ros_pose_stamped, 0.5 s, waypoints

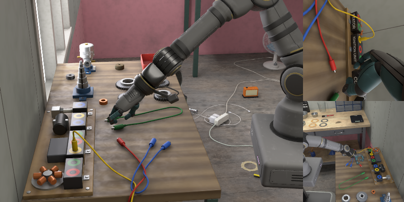R 562 80 63, 34 -32 -88, 69 72 0, 16, tips 14 20 91, 14 59 91, 5 37 63. Camera 371 1163 645, 9 -90 -43, -100 -9 0
pose: {position: {x: 0.5624, y: 0.0803, z: 0.0631}, orientation: {x: 0.363, y: 0.900, z: -0.089, w: 0.225}}
gripper: {position: 0.0156}
thumb: {thumb_x: 0.0141, thumb_y: 0.0198, thumb_z: 0.0906}
index: {index_x: 0.0140, index_y: 0.0593, index_z: 0.0912}
middle: {middle_x: 0.0052, middle_y: 0.0366, middle_z: 0.0627}

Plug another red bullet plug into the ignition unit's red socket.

pose: {position: {x: 0.5584, y: 0.0973, z: 0.0176}, orientation: {x: 0.444, y: 0.862, z: -0.112, w: 0.218}}
thumb: {thumb_x: 0.0133, thumb_y: 0.0192, thumb_z: 0.0906}
index: {index_x: 0.0138, index_y: 0.0594, index_z: 0.0911}
middle: {middle_x: 0.0052, middle_y: 0.0367, middle_z: 0.0633}
